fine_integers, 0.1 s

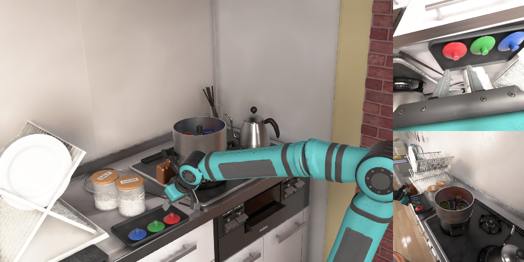R 571 -77 922, 57 -19 -80, 32 95 0, 35. Camera -153 1051 1711, 44 -82 -37, -89 -46 -5
57096,-7681,92237,4036,24721,-1314,3522

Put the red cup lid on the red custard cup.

57090,-7703,90199,4036,24729,-1316,3466
